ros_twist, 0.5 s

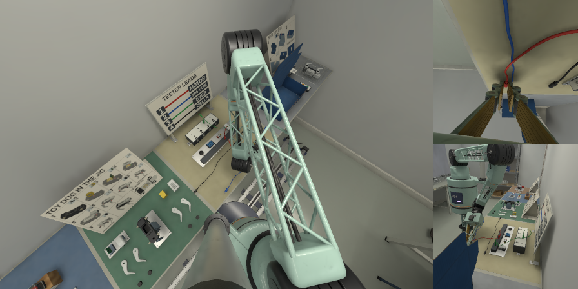R 531 305 29, 79 3 -61, 4 99 10, 11. Base. Head 42 66. Camera 24 250 940, 30 27 -91, 67 -74 0

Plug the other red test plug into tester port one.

twist: {linear: {x: 0.006, y: 0.056, z: 0.120}, angular: {x: 0.19, y: -0.01, z: -0.01}}
gripper: {position: 0.000}
cmd_vel: {linear: {x: 0.000, y: 0.000}, angular: {z: 0.000}}
head: {pan: 0.00, tilt: 0.00}
